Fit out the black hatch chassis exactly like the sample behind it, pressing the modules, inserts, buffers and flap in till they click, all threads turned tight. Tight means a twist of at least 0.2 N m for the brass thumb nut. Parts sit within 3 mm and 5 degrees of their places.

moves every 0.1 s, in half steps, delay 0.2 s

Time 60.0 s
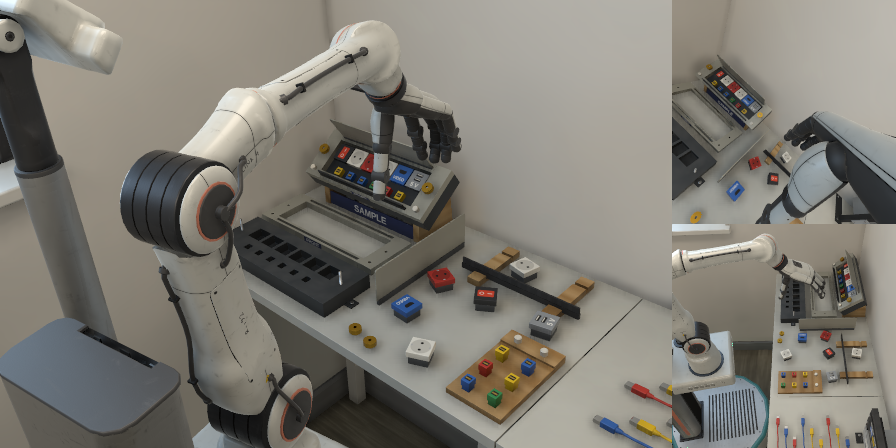C531 R516649536500600499557500582136t521485675i530648677m506649678r482650673l460647646e450592417

hold
B500504498
B499514493
R497500500 B498528487
B498541481
B498551476
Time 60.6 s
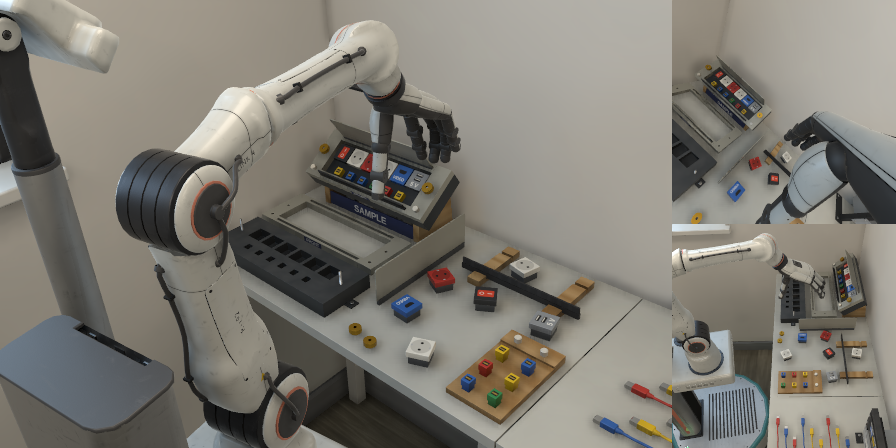C531 R512649538500600500559500581136t521485675i530648677m506649678r482650673l460647646e445592420

B497556474
B497559472
B497558472
B498556473
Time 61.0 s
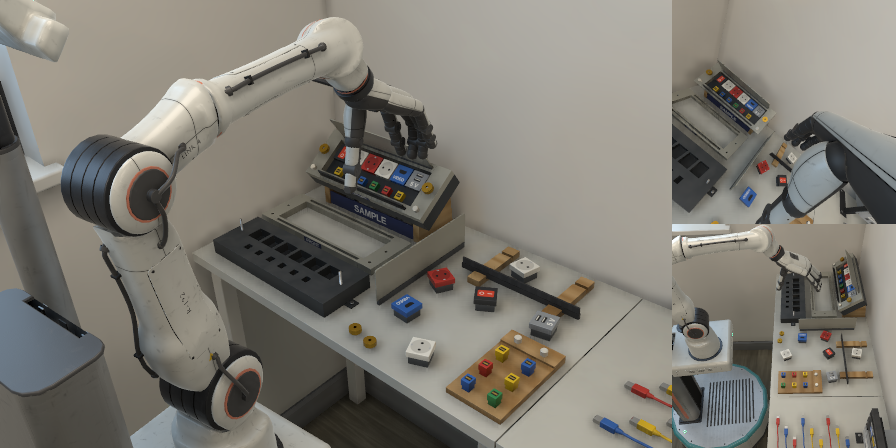C531 R502649546500600499564500577136t521484675i530648677m506649678r482650673l460647646e425593433

B498548477
B498537483
B498525488
B499511494
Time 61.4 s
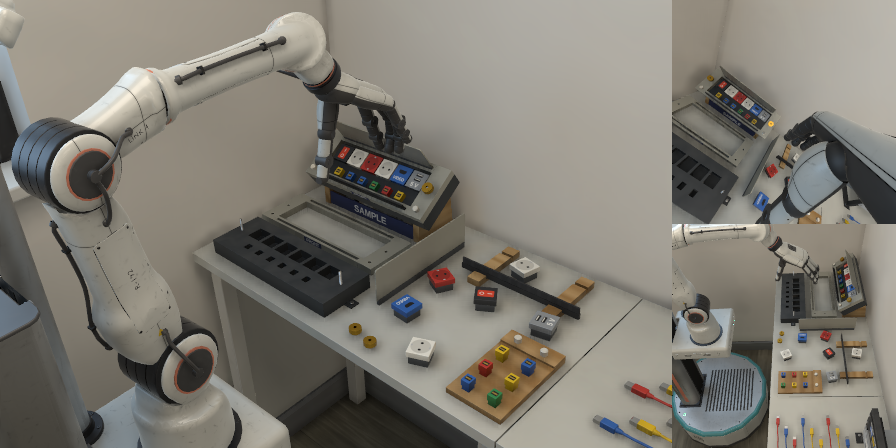C531 R492649554500600499570500572136t521484675i530648677m506649678r482650673l460647646e408593447

hold
hold
hold
hold
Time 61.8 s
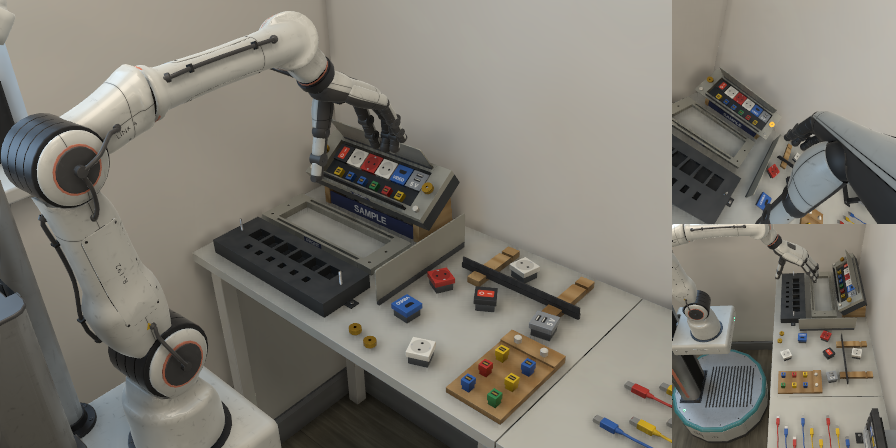C531 R492649554500600499570500571136t521484675i530648677m506649678r482650673l460647646e406593449

hold
hold
hold
R501508498e500508500
R501522498e500524500
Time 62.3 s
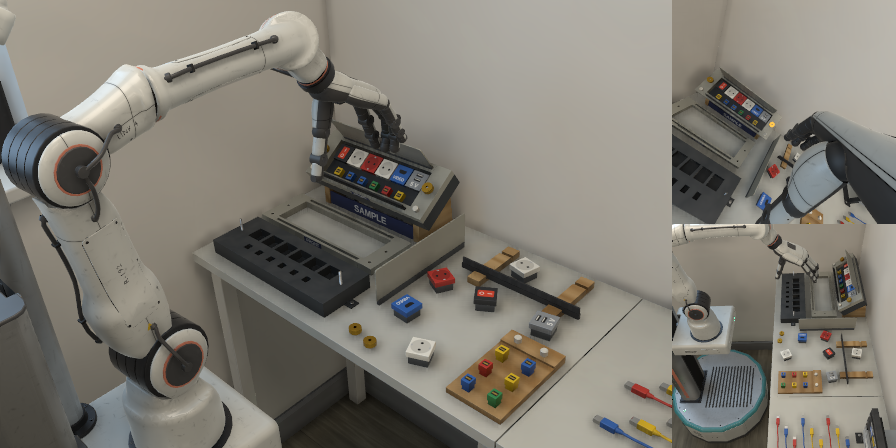C531 R492649554500600499570500571136t521484675i530648677m506649678r482650673l460647646e406592449

R498536499e500538500
R498542499e500544500
R501536498e500540500
R501522498e500526500
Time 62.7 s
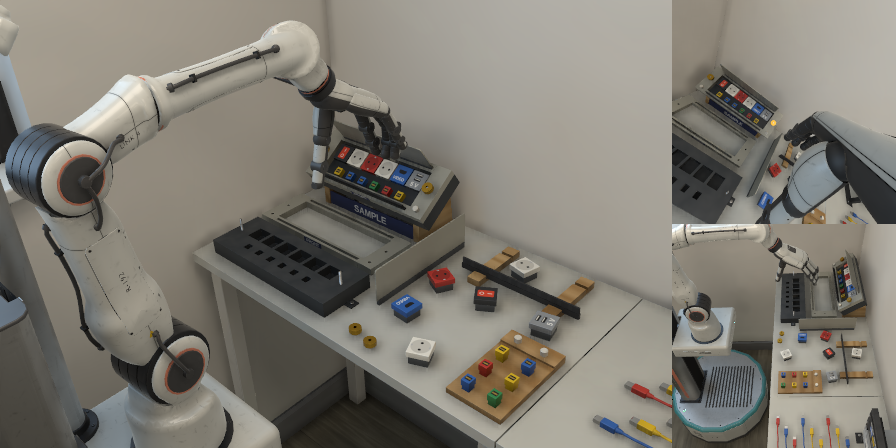C531 R492656554500600499570500571136t521484675i530648677m506649678r482650673l460647646e406600449

hold
hold
hold
hold
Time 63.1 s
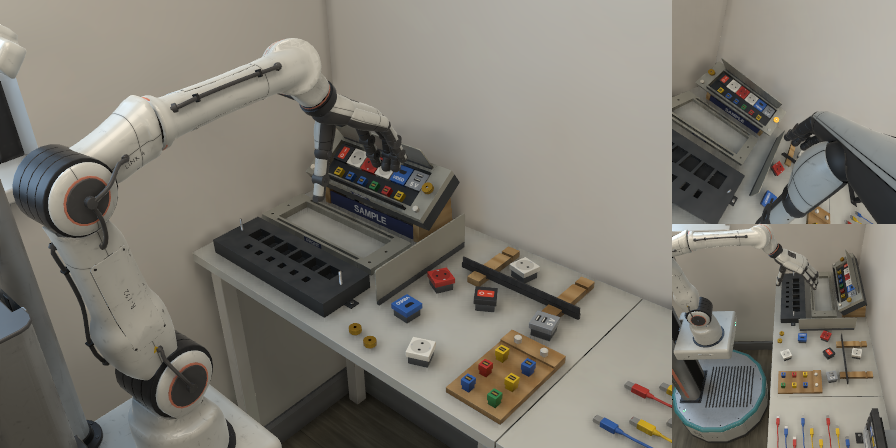C531 R492659554500600499570500571136t521484675i530648677m506649678r482650673l460647646e406603449

hold
Rm500499500
Ri498500500m500483501r500491501l500499501
Ri495500500m500439481r500454496l502475509
Ri493500499m502420447r502415462l507431500
Ri494500499m503442437r503427433l510414462
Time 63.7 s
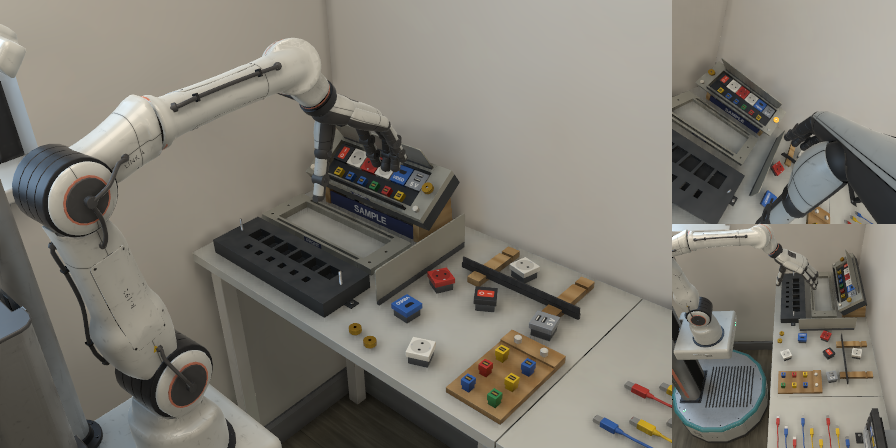C531 R492659554500600499570500571136t521485675i529648677m506635678r482642674l460645647e406603449

Rm502478457r502465433l506444435
Rm501495483r501493468l502483445
Rm501499492l501500479
Rm500500494r501500497l501500497
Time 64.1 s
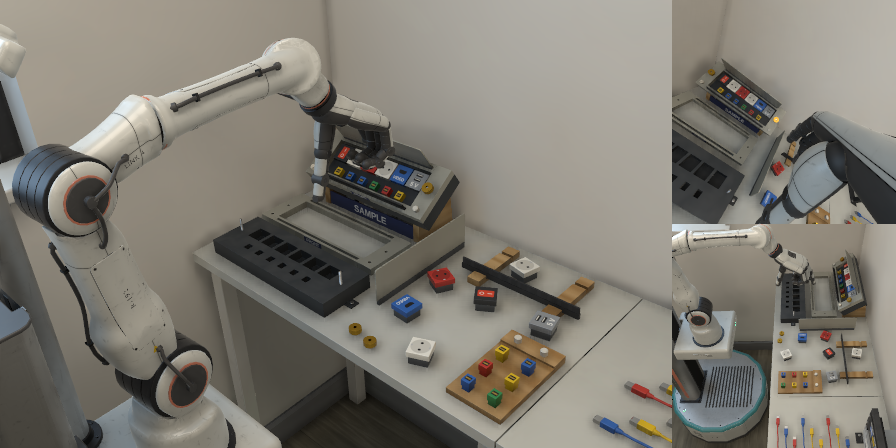C531 R492659554500600499571500571100t521484675i522648676m508562613r485558602l469554599e406603449

Rr501500497l501500497
Rr500500497l500501496
Rr500500497
Ri500498501r500500497
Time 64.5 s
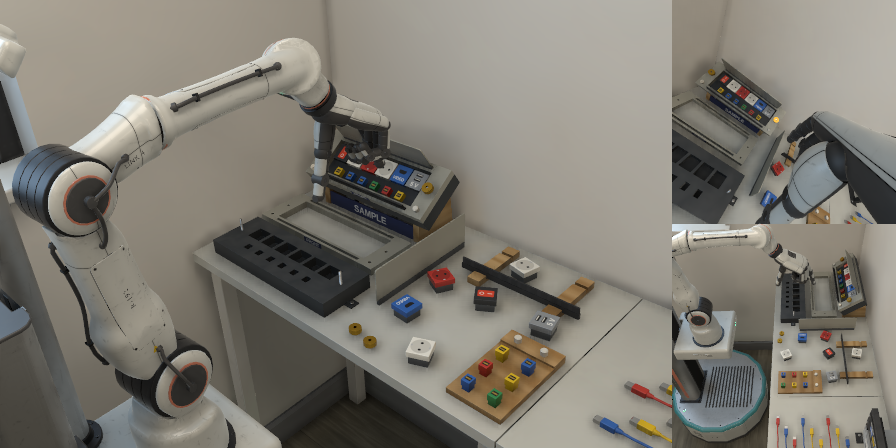C531 R492659554500600499570500571100t521484675i521648676m508562606r486557597l470555587e406603449

R501494498t500506501i500487502
R503488497t500511502i500481502r500500499
R511488491t500512501
R522498484t500512500i500489500
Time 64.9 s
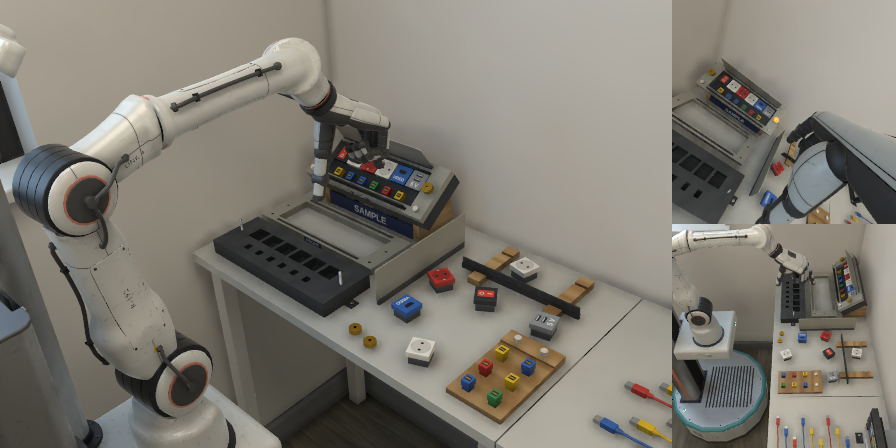C531 R492658554500600499570500571086t522491677i522634678m508562606r486557594l470555585e406603449

R533510478500502500500t500510500i500488500
R539520473t500511500i500488500
R543534472500502500500t500511500i500489500
R546550468501504498500t500510500i500495500
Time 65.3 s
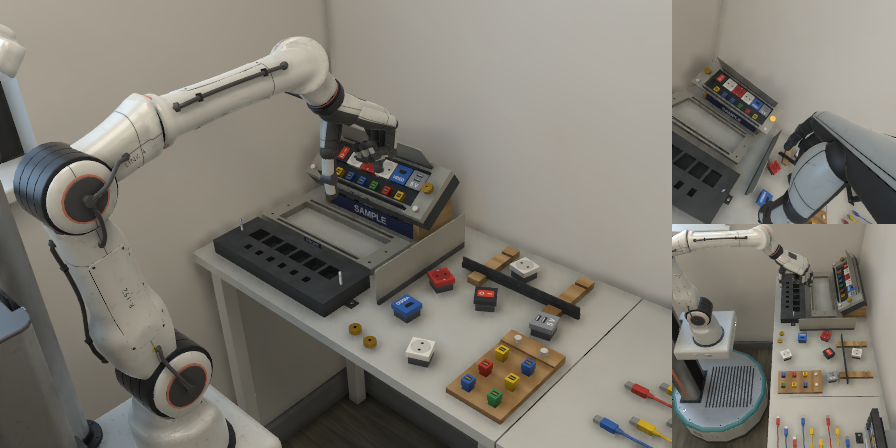C531 R497659551500600499571501571066t522504677i522620678m508562606r486557594l470555585e406603451

R542564470501504498500t500510500i500495500
R536570473500504500500t500510500i500496500
R533576478498504499500t500499500i500498500
R526576483500504497500t500512499i501484498m501500497r500501497l501500498
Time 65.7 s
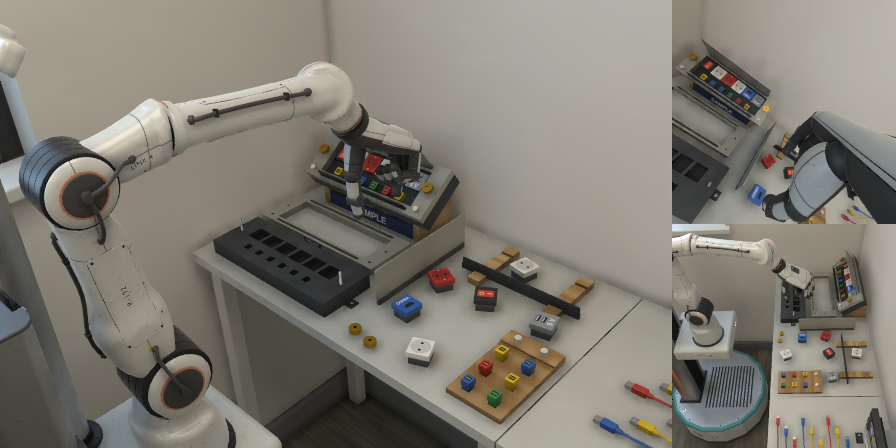C531 R508673544499600500573501569046t522519677i522611678m508562606r486557594l470555585e407602454

R520578486501504498500t500502500i500499500m501500500r500500499l501500500
R517580486501506498500t500504500m500500501
R515580489r500500501
R511578491500504497500
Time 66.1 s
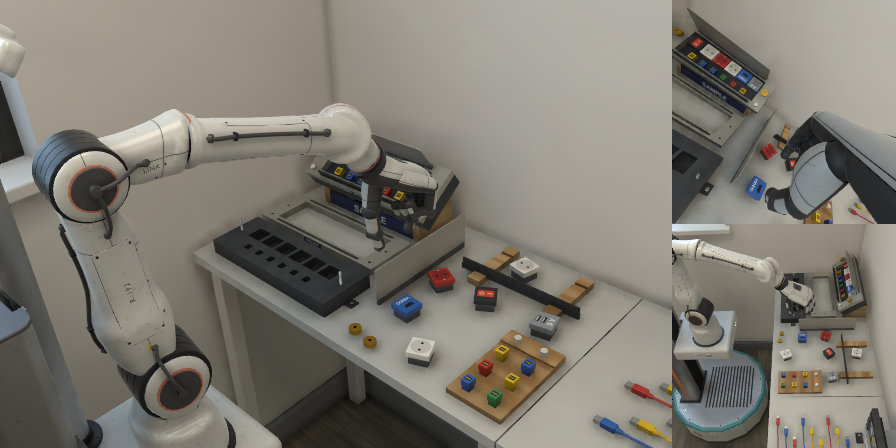C531 R513691541499600500575501566040t522524677i522607678m509561605r486557593l470555585e410602457

R507572492
R504560495
R503546497501502498500
R500536497
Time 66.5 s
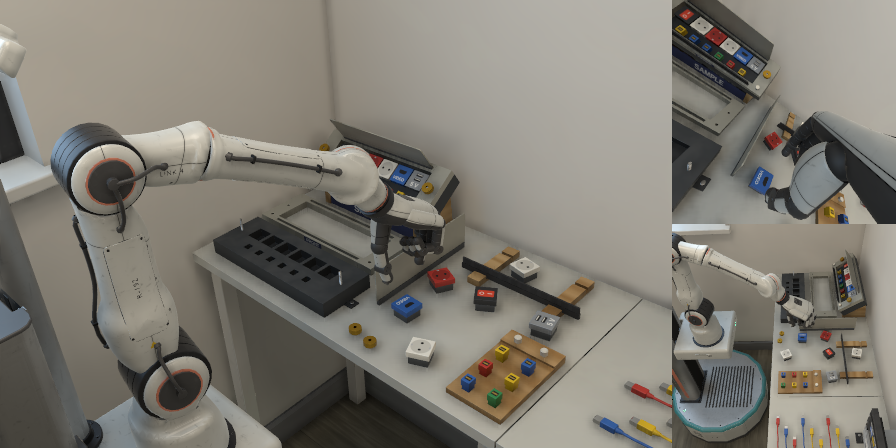C531 R515707540500600500576500565040t522524677i522609678m509562606r486557594l470555585e415601461

R500526500
R500524500500502500500
R498522499
R498516499
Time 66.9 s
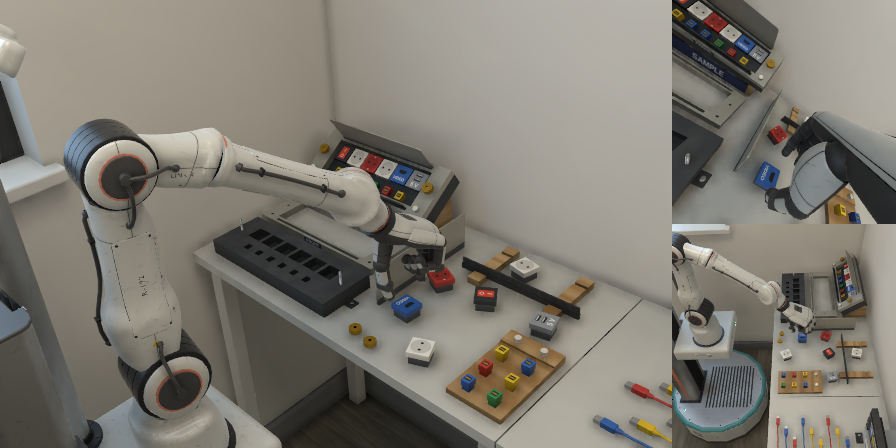C531 R515713540500600500577500564040t522524677i522609678m509562606r486557594l470555585e418601462

R500508500
hold
hold
hold
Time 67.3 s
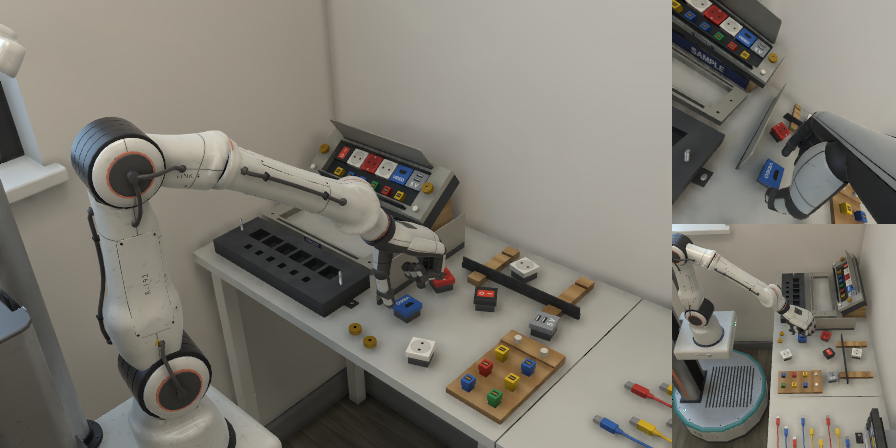C531 R515716540500600500577500564040t522524677i522609678m509562606r486557594l470555585e419601463

hold
R500498497
hold
R500498497
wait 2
R500504500t500502500i500499500
R500524500500498500500t500507500i500495500
R500544500
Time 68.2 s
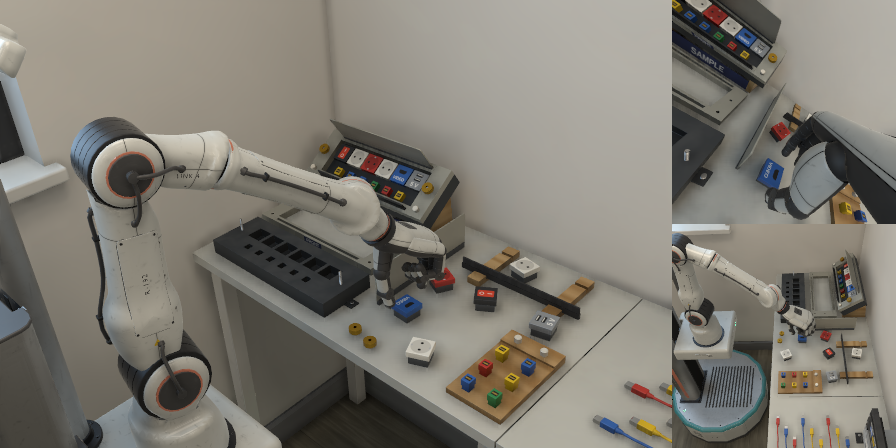C531 R515716539500600500577500564040t522524677i522609678m509562606r486557594l470555585e419601463

R500540500t500506500i500495500
R500524500t500505500i500495500
R500508500t500504500i500495500
Rt500505500i500495500
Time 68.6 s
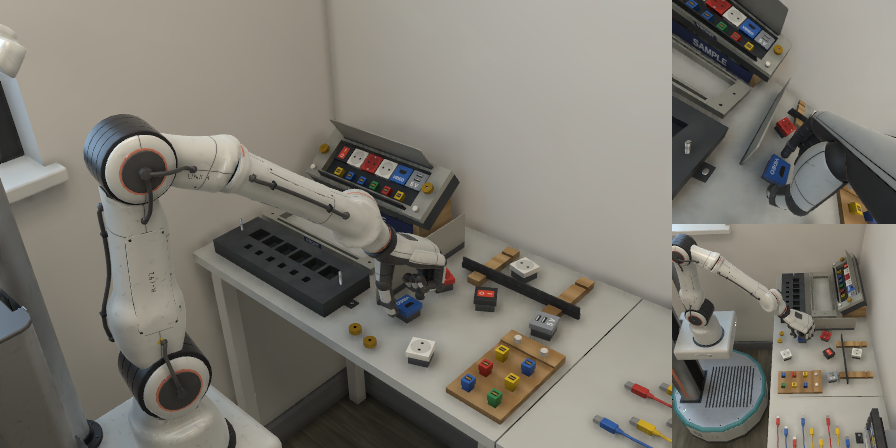C531 R515724540500600500576500565030t522532677i522604678m509561606r486557594l470555585e423602466

Rt500504500i499494500
Rt500505500i499494500
Rt500507498i500492498m500500498r500500499l500500498
Rt501516496i502484496m500500496r500500496l500500496
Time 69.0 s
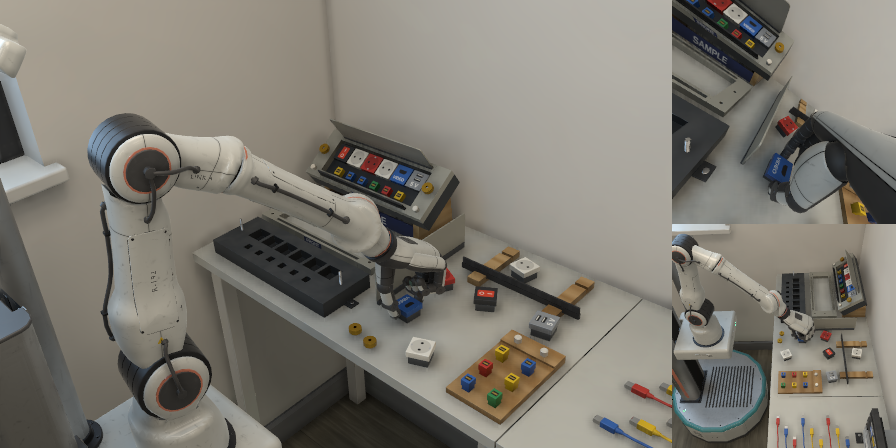C531 R515724540500600500576500565023t521536677i521599679m509561605r486557594l470555585e423602466

Rt502523494i503478494m500500495r500500496l501500496
Rm500500495r500500496l501501496
R498496499t502524494i503477494m500500495r500500496l501501496
R498484499m500500496r500500496
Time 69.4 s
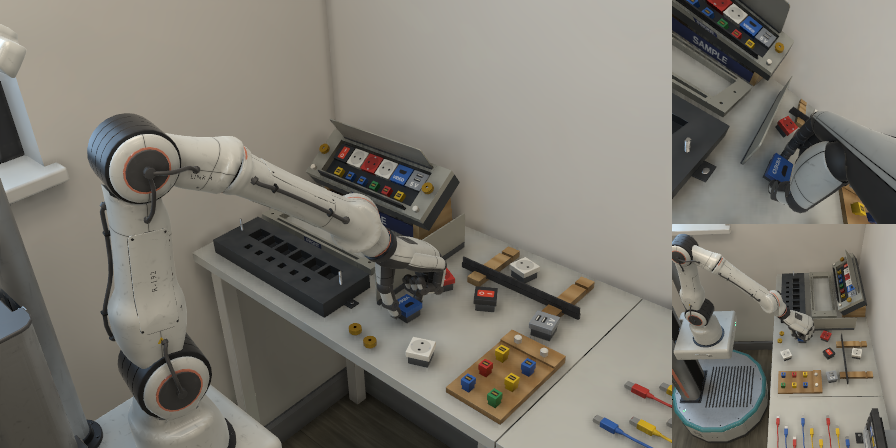C531 R515724540500600500576500565021t522537677i521597678m509562599r486557589l470556580e423602466

R495470496500496500500m500500496r500501496l500501497
R481462486500486500500m500500496r500501496l500501497
R460464476500476500500t501523494m500500496r499501496l500501497
R444470470500468500500m500501496r499501497l500501497
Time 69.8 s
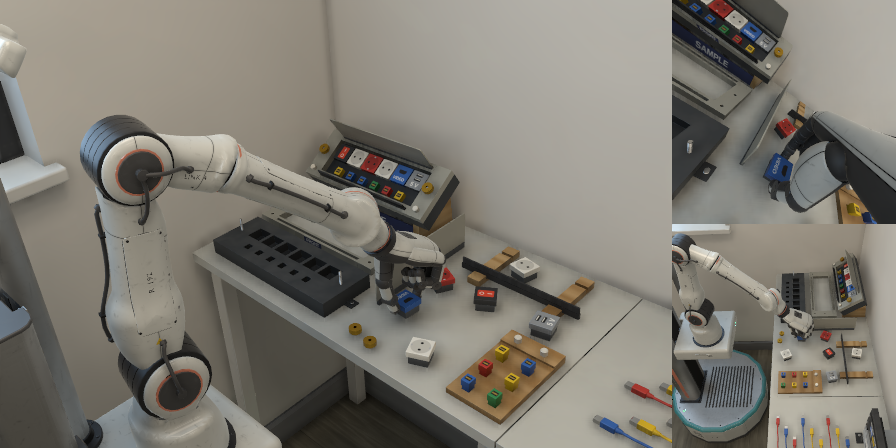C531 R513719538500600500573500568021t522537677i521597678m509562594r487558584l470557576e419601463

R434476469500462500500
R427480471499458502500m500502498r500502498l500501498
R411480481500448503500
R393482495499434504500
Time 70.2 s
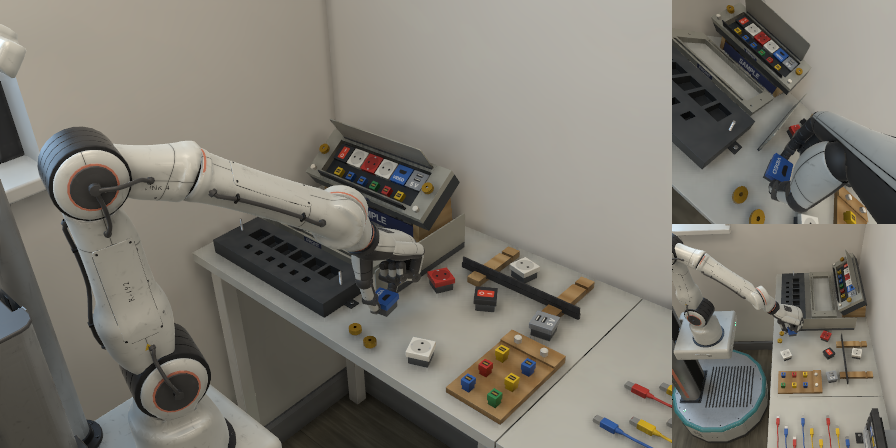C531 R499714532502600500552499585022t521537677i521597678m509563590r486559581l469559573e406602456

R394484527499428504500m500500499r499502499
R405488558499426504500
R428494586499426504500
R449496604499426504500
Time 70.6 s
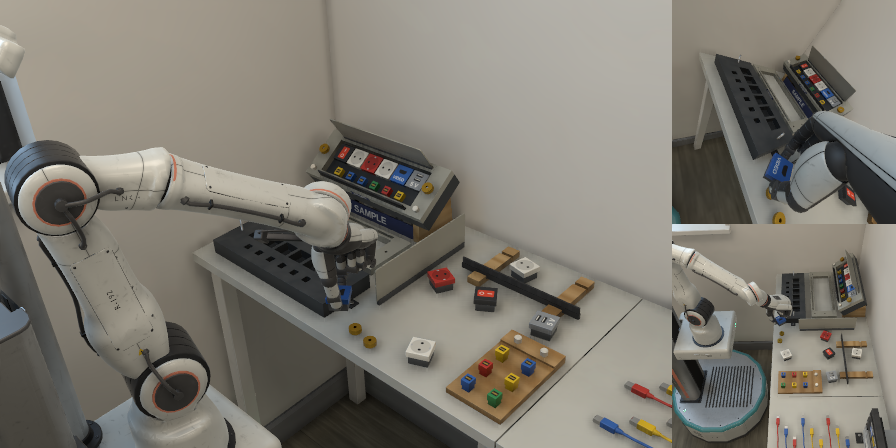C531 R477710537502600500502500600022t521537677i521597678m509564589r486561579l469559572e402603452

R465500613500430506500
R477500615500434506500
R487502600502446504500
R493502584503460503500
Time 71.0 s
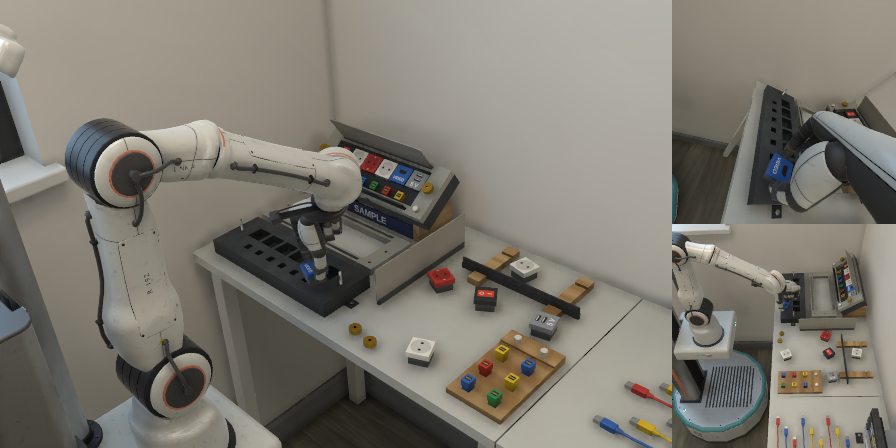C531 R469709560501600498451502587022t521537677i521597678m509564589r485561579l469559572e423602468

R497500558503474503500
R499500541503482503500
R500500527503488503500
R500502516502494501500
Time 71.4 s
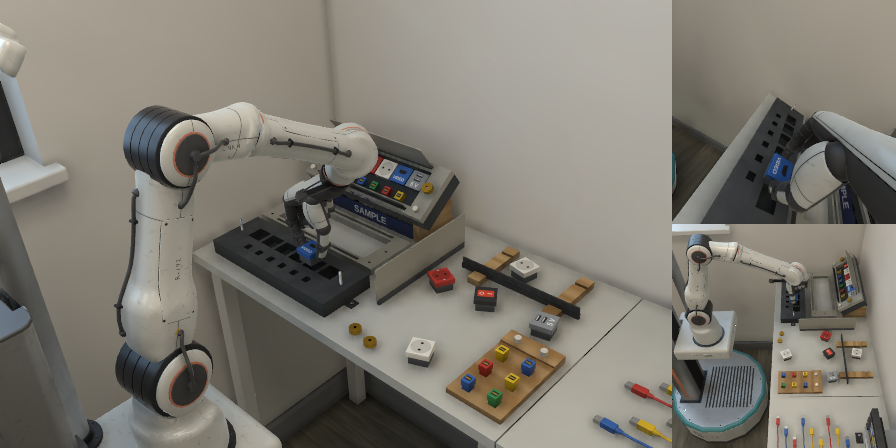C531 R467710576500600499431501572022t521537677i521597678m509564589r485561579l469559572e433605481

hold
R500500500503500500500
hold
hold
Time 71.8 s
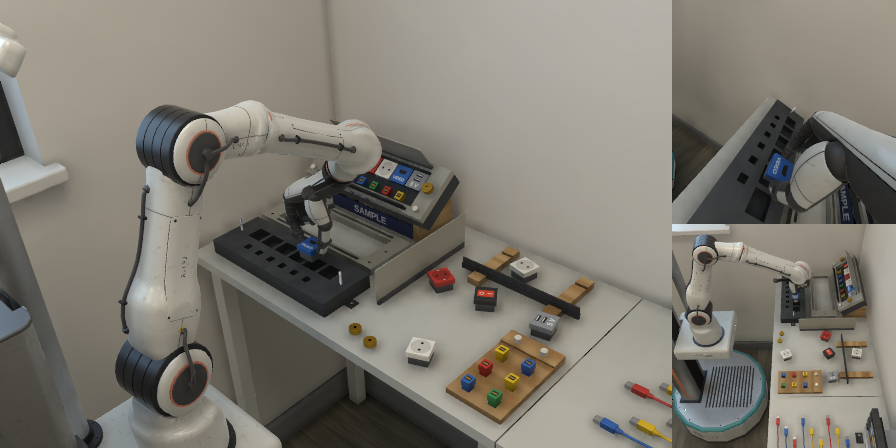C531 R467710578500600500430500571022t521537677i521597678m509564589r485561579l469559572e435606484

R502514491518500500500
R505528486534498501500
R503526487527500500500
R501516493
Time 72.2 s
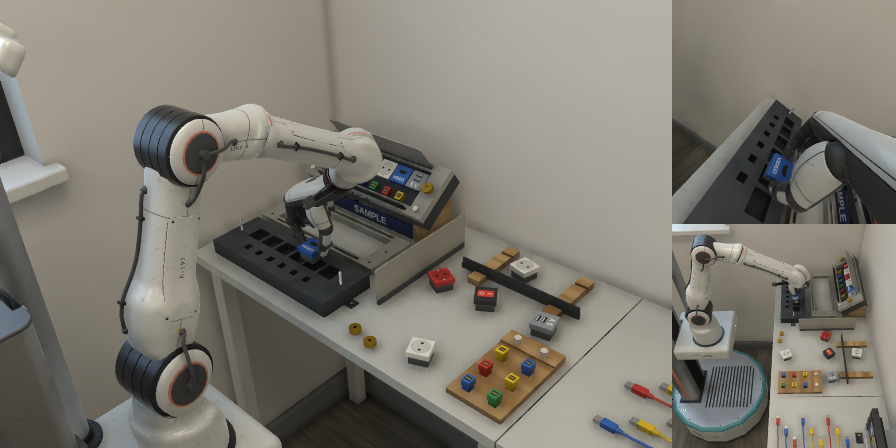C531 R468713577499599512429491570022t521537677i521597678m509564589r485561579l469559572e434605481

R499508492
R499504486497498500500
R500504497482498500500
R501512511466500499500
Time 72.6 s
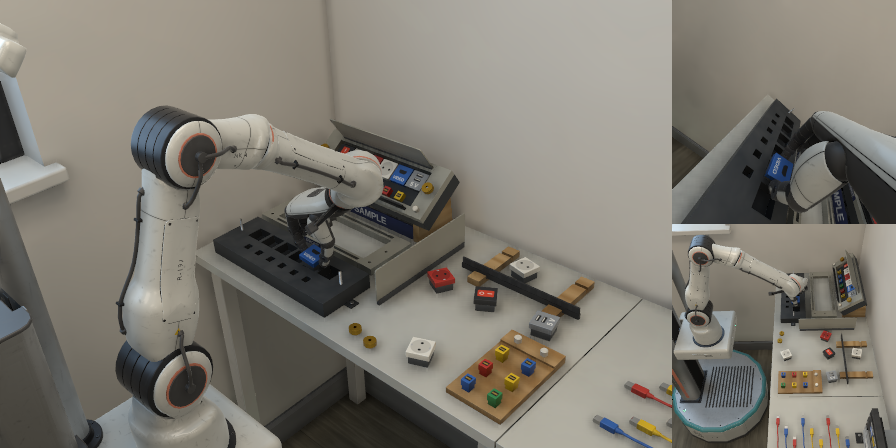C531 R468716575499599515429489570021t521539676i521599678m509564589r485561579l469559572e434605480

R501516514472500499500
R501512508
hold
R498498499500500500500
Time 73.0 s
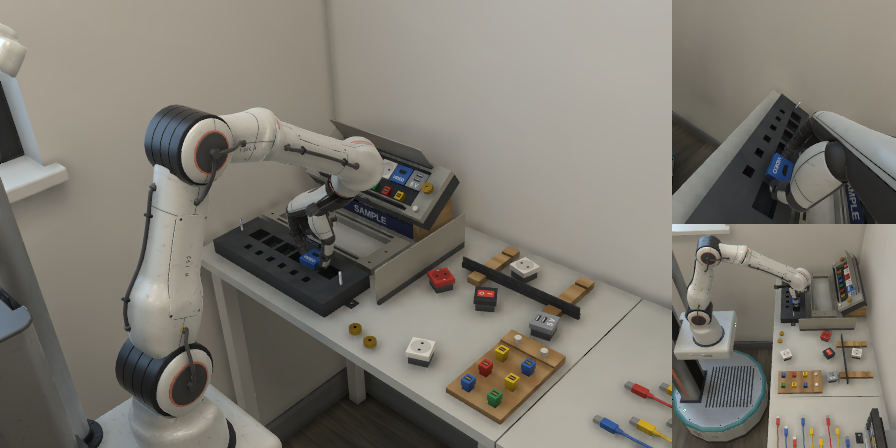C531 R468719577500600500429500570022t521538677i521598678m509564589r485561579l469559572e438607487

R498498499
hold
Rt502516496i503481496
Rt501506499i501494499
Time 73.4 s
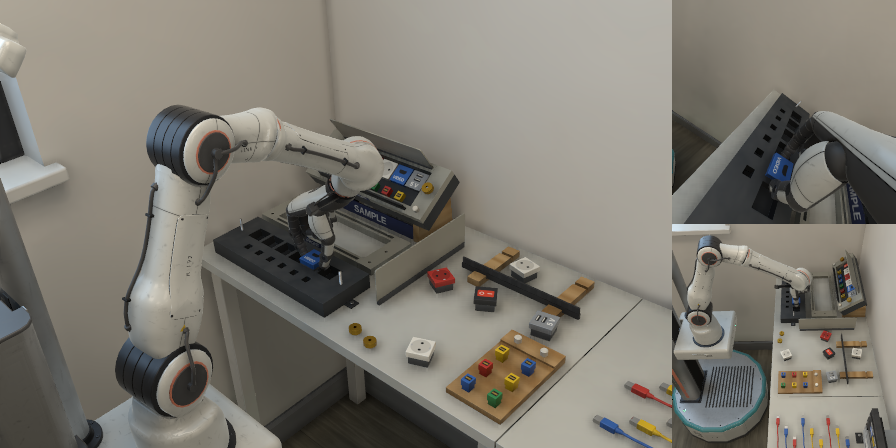C531 R468719577500600499429500570022t521538677i521598678m509564589r485561579l469559572e438607487

Rt500499500i500501500
Ri500501500
Rt500499500i500502500
Rt500498500i500502500
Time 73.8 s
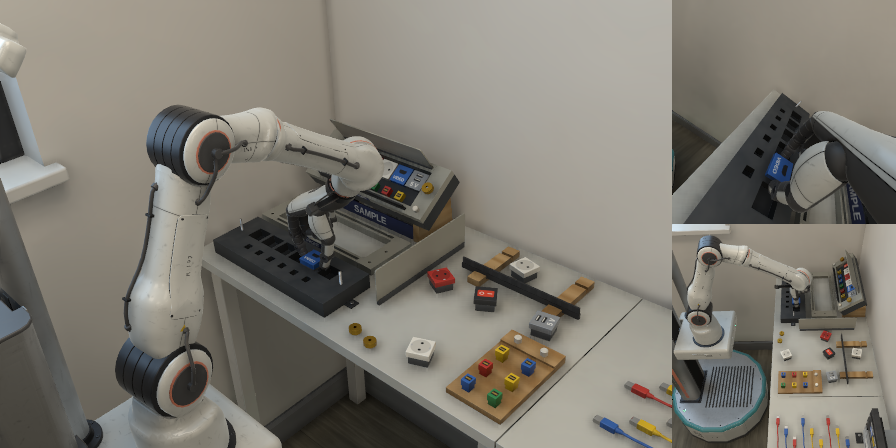C531 R468719577500600499429500570025t521536677i521600679m509564589r485561579l469559572e438607487

Rt500493500i500505500m500499503r500499502l500499502
Ri500503500m500499508
Rt501496500i500501500m500497510r500497508l501497507
Rm500499510r500498505l501499505
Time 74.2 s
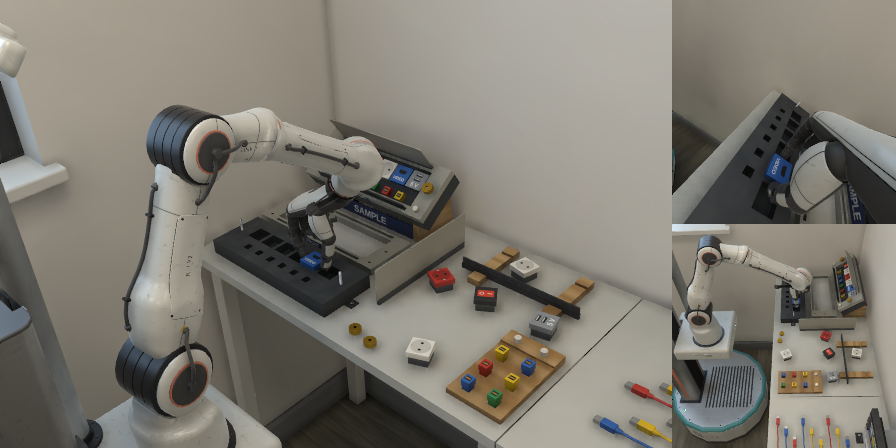C531 R468719577500600499429500570032t521530677i521605679m509563593r486560581l468558574e438607487

R500494497m500500508l502497505
R500476497i500499500m500500503r500498505l501498504
R496460502503500503500m500501503
R477464520515500513500r500499504l501500502
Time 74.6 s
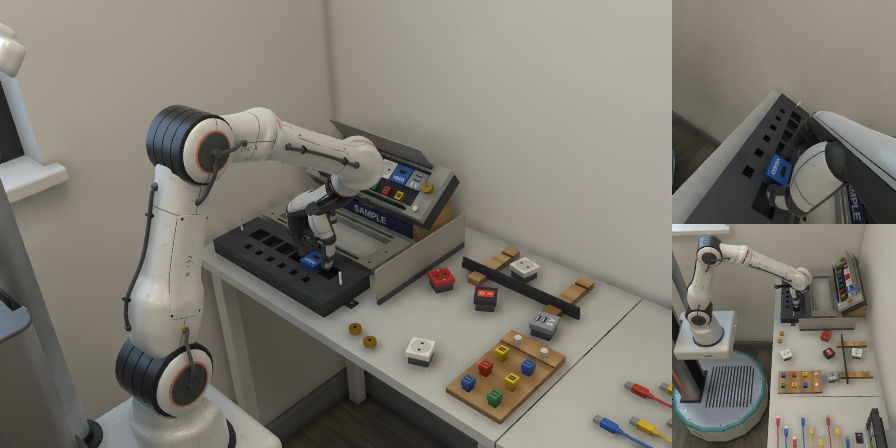C531 R468715578500600500429500570032t521529677i521604679m509561603r486556589l470554581e437607486

R463482537526500522500r500500503l501501502
R473514525518500519500r500501502
R491540508r500501502l500501502
R498548499
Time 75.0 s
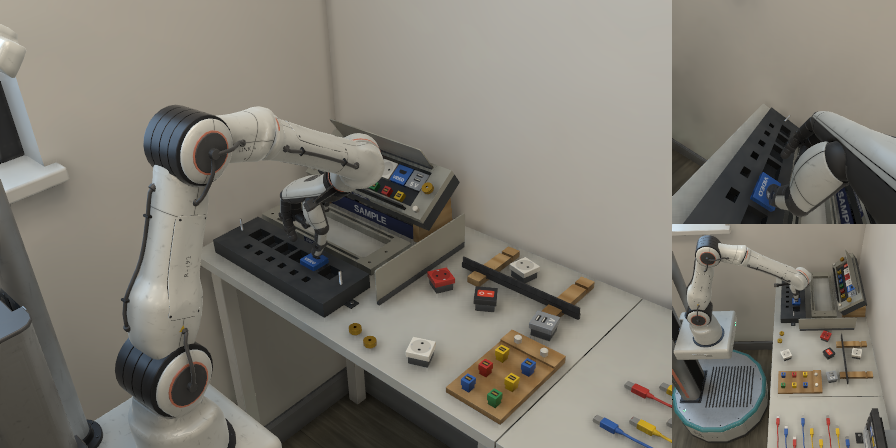C531 R462714584488599512430483569033t522529677i522604679m509562605r486557593l470555584e438607486

R497558497502500501500t499500500i500499499
R493558499t498498501
R492556501t497496502
Rt497494503
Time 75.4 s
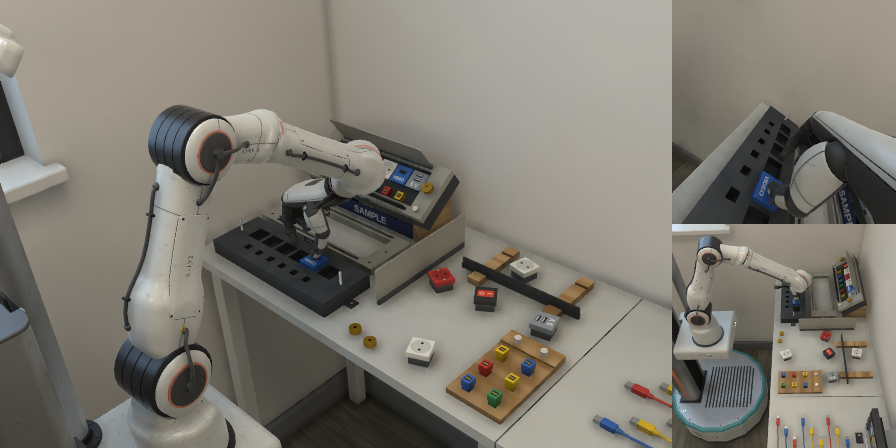C531 R463715583491599510430487570027t523534674i522603678m509562605r486557594l470556585e438607487

hold
R490548502t496487503i500505500
R492518501t496484503i500506500
R493488499t496483503
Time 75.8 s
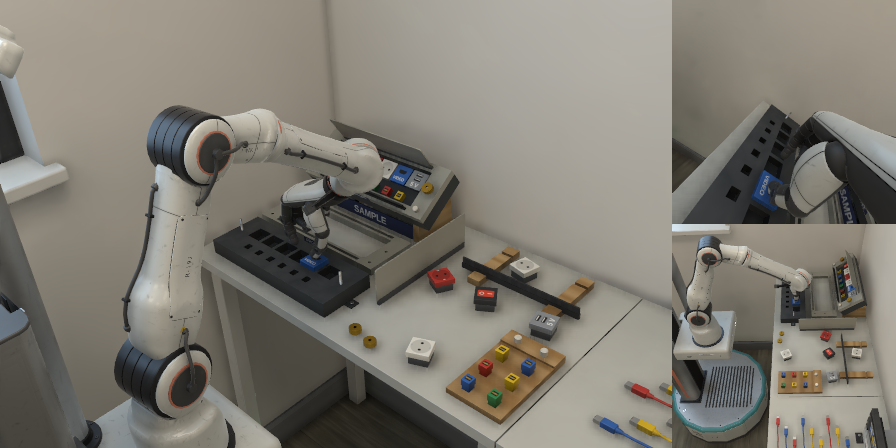C531 R463715583492599509430488571029t523533675i522604678m509562605r486557594l470556585e438608487

R498470499509504508500t497483502
R507456495506512505500t499492500
R526448488503526503500t502504499
R551446481500544500500t502508499
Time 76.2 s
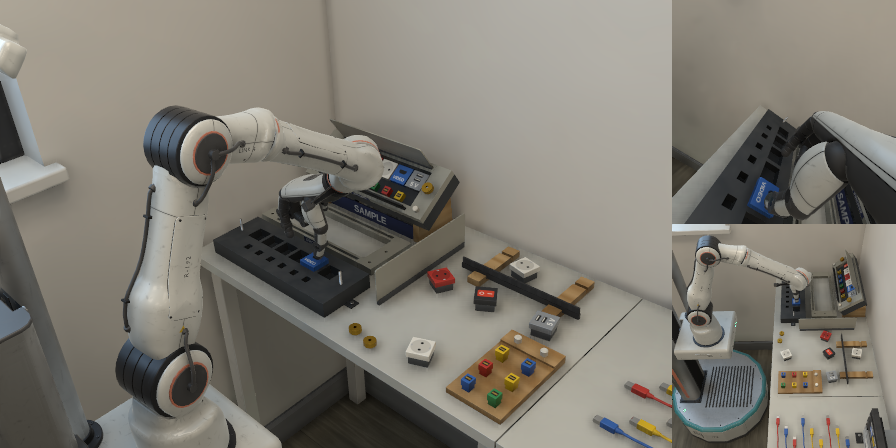C531 R463708583489599512435484574048t519516678i522609678m509562605r486557594l470556585e436606484

R577458472497562497500
R596474467495572496500
R601486466494578498500
R599494469493578496500
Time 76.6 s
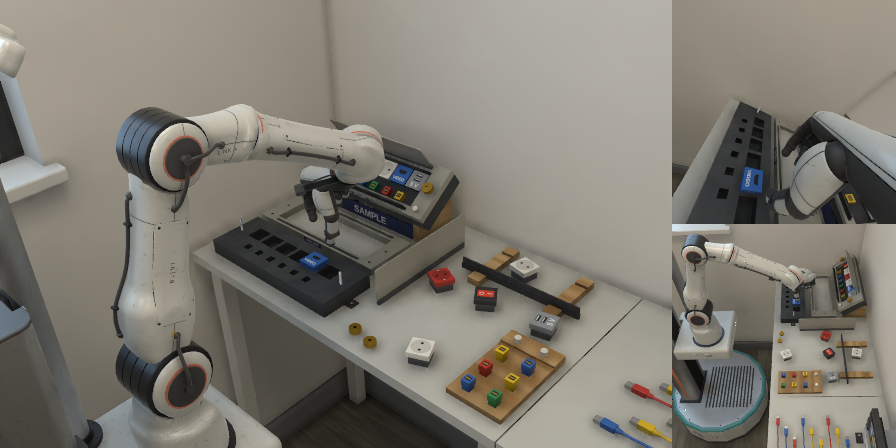C531 R479700579495599513470486594041t521523677i522609678m509562605r486557594l470556585e429603473

R585498473493570496500
R572498478495560496500
R565498480495554496500
R561500482494550498500
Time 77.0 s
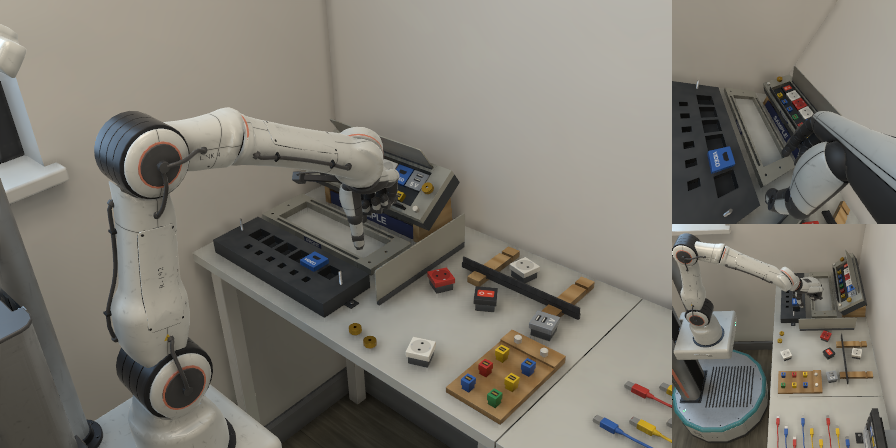C531 R498700573500600509522491597041t521523677i522609678m509562605r486557594l470556585e425602469

R557498483494546498500
R554498484494544498500
R554502484496544499500
R557508483496544499500
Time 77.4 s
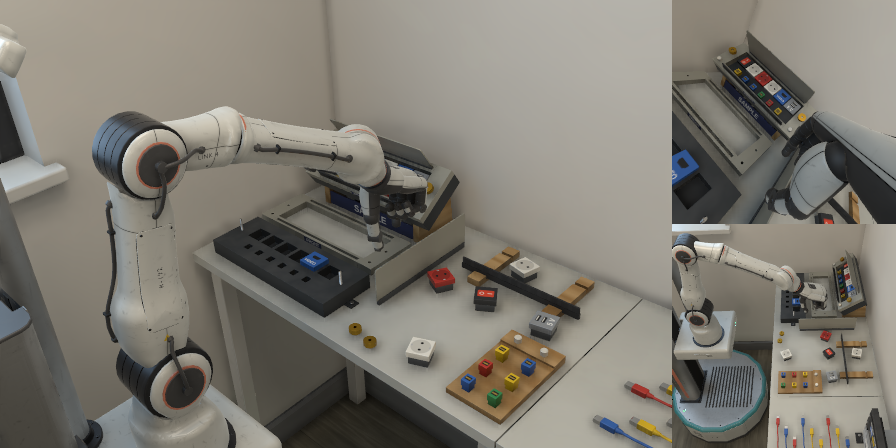C531 R511700569501600505556495583041t521523677i522609678m509562605r486557594l470556585e425602469

R558510485496544499500
R560512483496544499500
R561524484496546499500
R561538484496548499500
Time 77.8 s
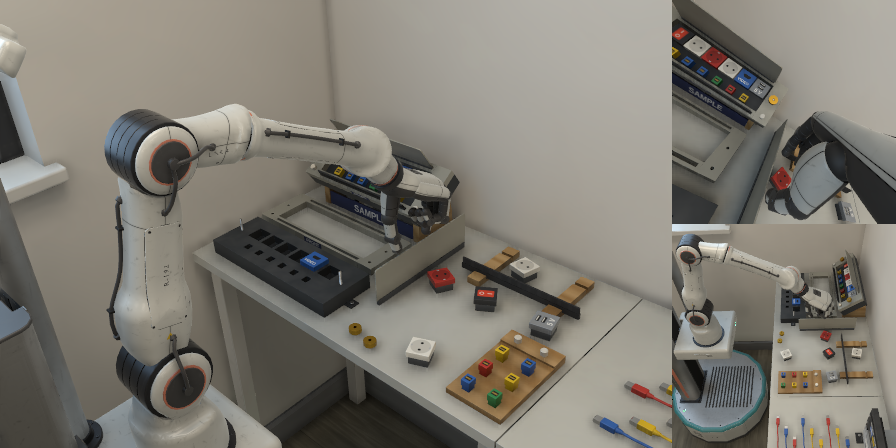C531 R524702565501600502580498560041t521523677i522609678m509562605r486557594l470556585e429603473

R550542485496540499500
R532540491497530500500
R514534496498520499500
R506526500497512497500
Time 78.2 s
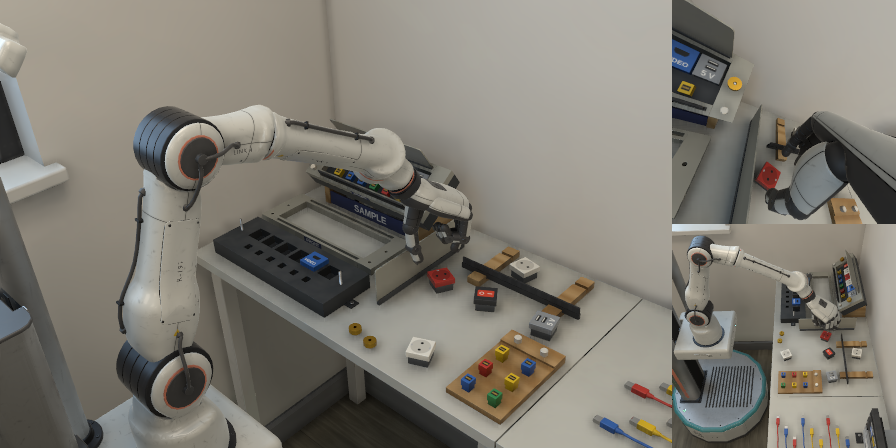C531 R535712562499600501595501531041t521523677i522609678m509562605r486557594l470556585e437605480

R500514500
R500504500
hold
hold
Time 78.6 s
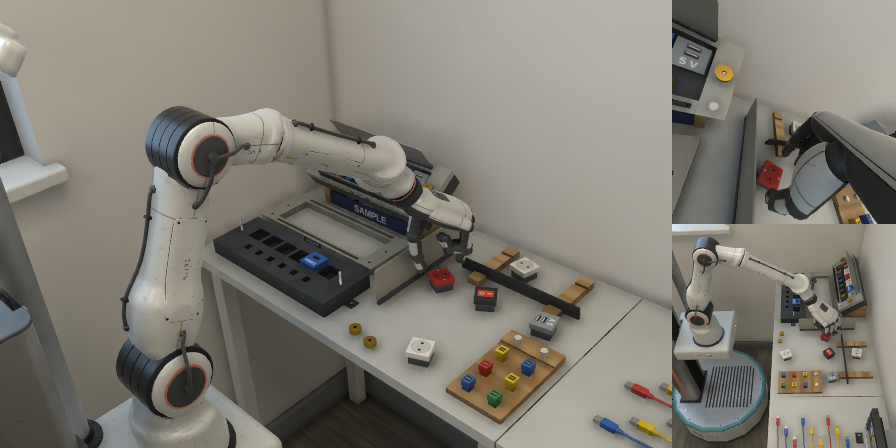C531 R535715562500600499596500528041t521523677i522609678m509562605r486557594l470556585e438606482

R498502499
R498524499500496500500t501504500i500496500
R498546499500494500500
R500542497500496500500t500505500i499496500
R500524497t500505500i500496500
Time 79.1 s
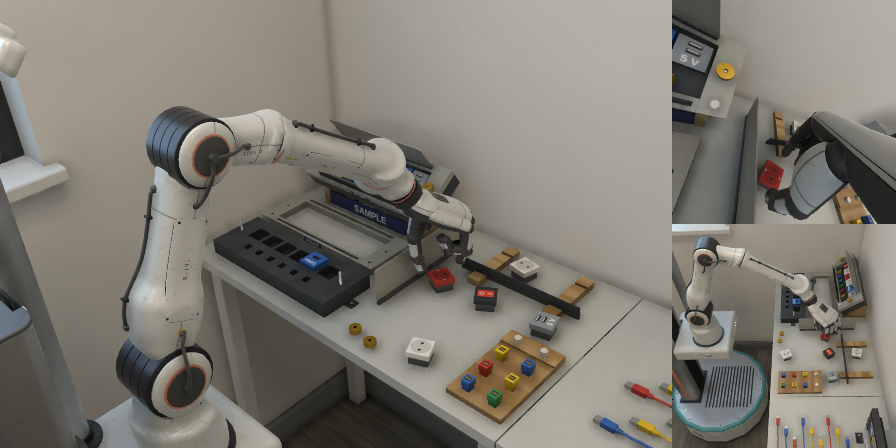C531 R535719562500600499595500530038t521525677i522606678m509562605r486557594l470556585e440607484

Rt500505500i500496500
R497500497t500505500i500496500
Rt500505500i500496500
R498498499t500504500i500496500
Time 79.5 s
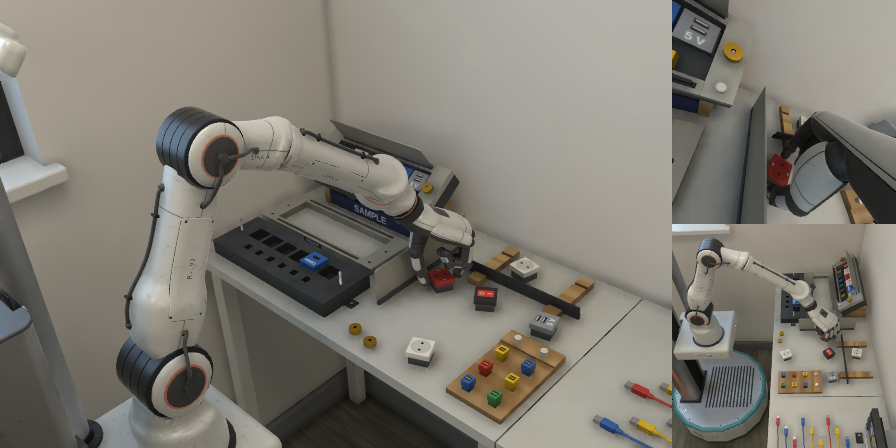C531 R535724562500600499595500531029t521532677i522601678m509562605r486557594l470556585e441608485

Rt500504500i500496500
Rt500501500i499500500
Rt501508498i501493498m500500498r500500498l501500498
Rt501516496i502484496m500499495r500500496l501500496
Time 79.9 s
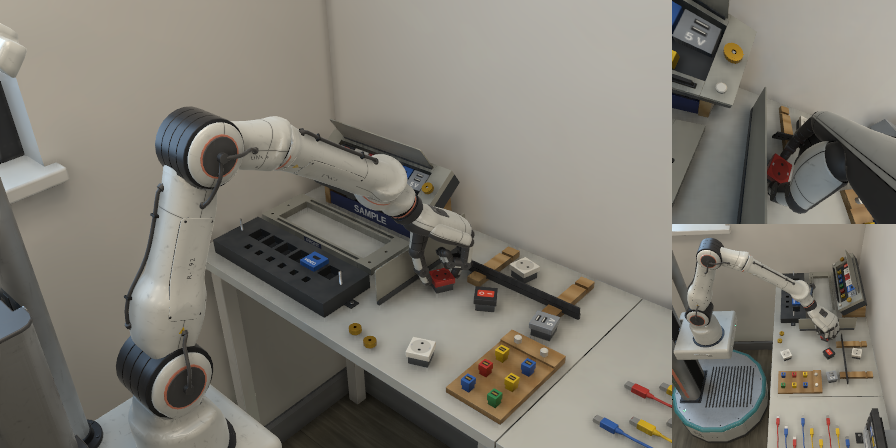C531 R535724562500600499595500531024t521535677i522599678m509562605r486557594l470556585e441608485

Rt502522494i503479494r500500496
Rm500500495r500500496l501501496
R498496499i502479495m500500495r500500496l501501496
R498482499m500500496r500501496
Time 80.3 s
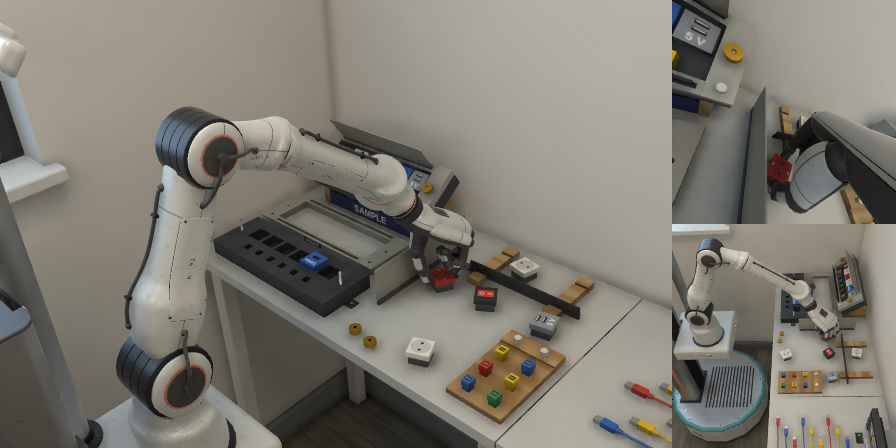C531 R535724562500600499595500531021t522537676i522598677m509562600r486557589l470556580e441608485

R500464497m500500496r500501496l500501497
R500444497m500500496r500501496l500501497
R498428499t501520495m500500496r500501496l500501497
R500406500m500501496r499501497l500501497
